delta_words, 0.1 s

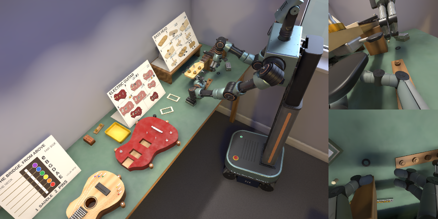R 325 1424 1693, -11 99 -8, -60 -13 -79, 42, tips 0 -30 130, 12 29 131, -12 29 131. L 229 1443 1610, 41 21 89, 81 36 -46, 55, tips 0 -28 107, 12 -99 132, -12 -100 131. Base. Camera 1497, -4 74 67, 100 6 0

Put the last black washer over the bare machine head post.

R right 24 down 22 away 21 tipaway 3 ccw 1 tipright 4 open 1t500500500i500500500m500500500 L up 1 tipaway 1 tipleft 1 open 2t500500500i500494494m500500500 B500500500
